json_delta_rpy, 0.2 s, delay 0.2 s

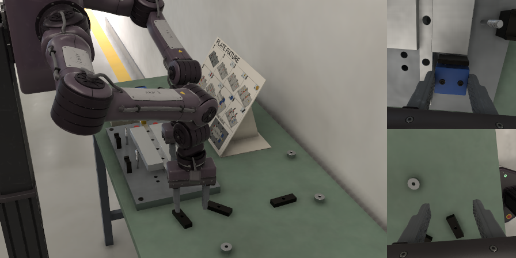R 299 -411 166, -1 0 -100, -99 16 1, 57. L 381 -91 85, 0 0 -100, 100 0 0, 43. Base. Camera -27 -1352 963, 29 81 -50, 94 -33 0

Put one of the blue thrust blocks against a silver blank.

{"left": {"position": {"x": 0.0, "y": 0.2, "z": -3.2}, "grip": 0.31}}
